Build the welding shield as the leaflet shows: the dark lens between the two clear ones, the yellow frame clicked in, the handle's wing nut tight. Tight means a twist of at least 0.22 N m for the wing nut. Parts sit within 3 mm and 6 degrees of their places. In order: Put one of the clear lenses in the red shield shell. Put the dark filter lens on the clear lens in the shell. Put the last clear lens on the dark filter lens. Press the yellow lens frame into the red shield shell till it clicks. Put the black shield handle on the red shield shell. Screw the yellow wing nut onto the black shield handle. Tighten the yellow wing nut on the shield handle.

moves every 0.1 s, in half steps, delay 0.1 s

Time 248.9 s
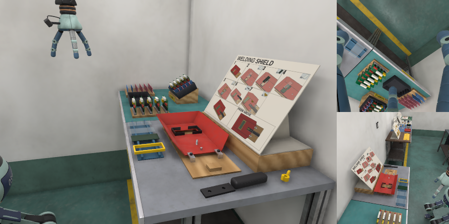C518 R403516484500600500451500587142t500418647i571541647m429541647e350453416

hold
B501499500
B502496500
B505492500
B507487500
B509483500
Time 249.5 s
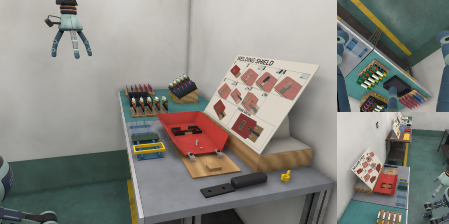C518 R406516483500600500451500587142t500418647i571541647m429541647e354453414

B511480500
B514477500
B516473500
B517470500
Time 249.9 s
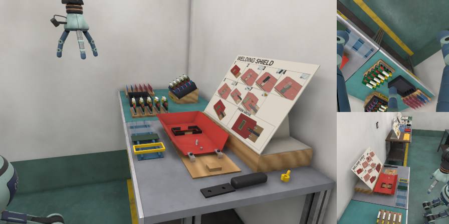C518 R415516478500600500451500587142t500418647i571541647m429541647e364453408

B518468500
B519466500
B520464500
B521463500
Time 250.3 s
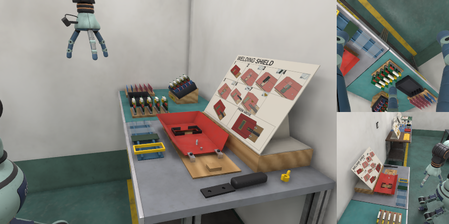C518 R429516469500600500451500587142t500418647i571541647m429541647e378453399

B522462500
B521463500
B521464500
B521463500
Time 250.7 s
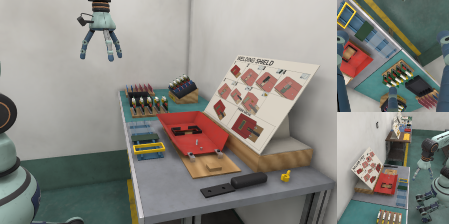C518 R446516459500600500451500587142t500418647i571541647m429541647e395453389

B520464500
B519466500
B518469500
B517471500
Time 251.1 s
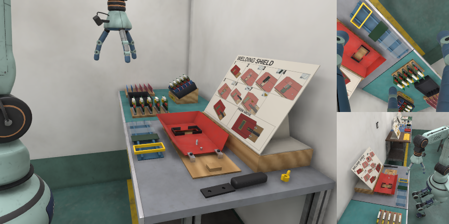C518 R461516450500600500451500587142t500418647i571541647m429541647e410453380

B515473500
B513477500
B511481500
B509484500
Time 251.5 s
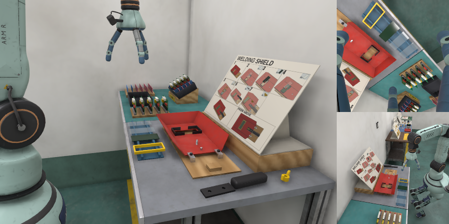C518 R472516443500600500451500587142t500418647i571541647m429541647e420453374

B507488500
B505492500
hold
hold
